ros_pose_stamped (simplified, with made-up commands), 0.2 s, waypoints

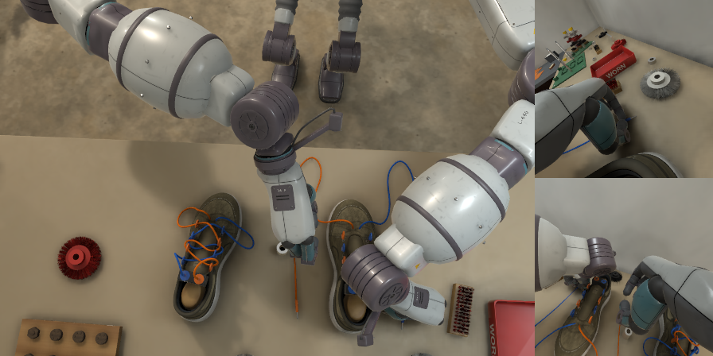R 839 50 182, 11 32 -94, 99 9 14, 3, tips 24 41 133, 27 75 135, 8 54 93. L 938 267 -1, 8 -3 -100, 1 -100 3, 0, tips 24 -47 133, 28 -66 136, 9 -54 84. Base. Camera 980 5 1023, -27 -6 -96, -16 99 -1
right_pose: {position: {x: 0.8391, y: 0.0505, z: 0.1819}, orientation: {x: -0.656, y: -0.735, z: -0.158, w: 0.068}}
right_gripper: {position: 0.0031}
right_thumb: {thumb_x: 0.0243, thumb_y: 0.0412, thumb_z: 0.1332}
right_index: {index_x: 0.0267, index_y: 0.0752, index_z: 0.1350}
right_middle: {middle_x: 0.0084, middle_y: 0.0542, middle_z: 0.0931}
left_pose: {position: {x: 0.9380, y: 0.2674, z: -0.0010}, orientation: {x: 0.999, y: 0.005, z: 0.040, w: 0.014}}
left_gripper: {position: 0.0000}
left_thumb: {thumb_x: 0.0245, thumb_y: -0.0473, thumb_z: 0.1327}
left_index: {index_x: 0.0276, index_y: -0.0661, index_z: 0.1355}
left_middle: {middle_x: 0.0087, middle_y: -0.0538, middle_z: 0.0837}
base: {forward: 0.0000, left: 0.0000, turn_left: 0.000}

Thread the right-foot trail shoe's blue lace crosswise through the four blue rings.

right_pose: {position: {x: 0.8391, y: 0.0508, z: 0.1822}, orientation: {x: -0.657, y: -0.733, z: -0.160, w: 0.069}}
right_gripper: {position: 0.0036}
right_thumb: {thumb_x: 0.0242, thumb_y: 0.0416, thumb_z: 0.1330}
right_index: {index_x: 0.0266, index_y: 0.0755, index_z: 0.1351}
right_middle: {middle_x: 0.0083, middle_y: 0.0544, middle_z: 0.0935}
left_pose: {position: {x: 0.9381, y: 0.2672, z: -0.0023}, orientation: {x: 0.999, y: 0.010, z: 0.045, w: 0.018}}
left_thumb: {thumb_x: 0.0250, thumb_y: -0.0516, thumb_z: 0.1311}
left_index: {index_x: 0.0284, index_y: -0.0610, index_z: 0.1332}
left_middle: {middle_x: 0.0087, middle_y: -0.0536, middle_z: 0.0807}
base: {forward: -0.0004, left: 0.0001, turn_left: 0.000}
